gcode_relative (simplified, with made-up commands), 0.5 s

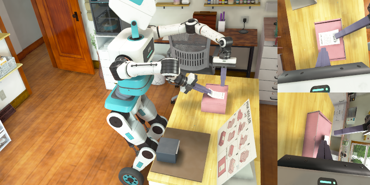R 507 -1 873, 82 25 -51, 53 0 85, 0. L 583 59 900, 1 -24 -97, -100 0 -1, 0. Base. Camera 641 -1372 1846, -33 75 -57, 94 33 -11

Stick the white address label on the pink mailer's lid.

T1 G91 G1 X0.0 Y0.0 Z0.0 A0.0 B0.0 C0.0 S0.5
T2 G91 G1 X1.4 Y-46.8 Z-28.1 A-0.1 B-0.1 C-0.5 S0.0
